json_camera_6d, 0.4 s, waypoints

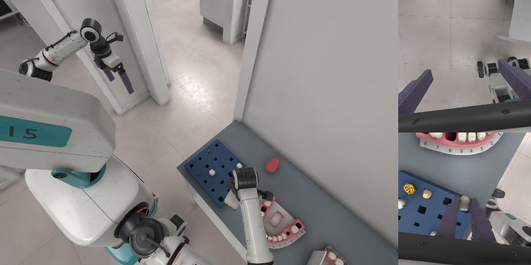R 142 264 781, 4 51 86, -55 73 -41, 22. L -362 -223 905, 6 51 86, 78 51 -35, 128. Base. Camera 1786, -5 -51 -86
{"right": {"position": [0.142, 0.264, 0.781], "rotation": [0.833, 0.456, -0.315, -0.552, 0.729, -0.405], "gripper": 0.022}, "left": {"position": [-0.362, -0.223, 0.905], "rotation": [0.618, -0.691, 0.374, 0.784, 0.509, -0.355], "gripper": 0.128}, "base": [0.000, 0.000, 0.000]}

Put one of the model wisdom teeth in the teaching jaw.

{"right": {"position": [0.260, 0.295, 0.754], "rotation": [0.990, 0.090, -0.113, -0.135, 0.854, -0.503], "gripper": 0.017}, "left": {"position": [-0.361, -0.223, 0.905], "rotation": [0.618, -0.691, 0.374, 0.784, 0.509, -0.355], "gripper": 0.128}, "base": [0.000, 0.000, 0.000]}
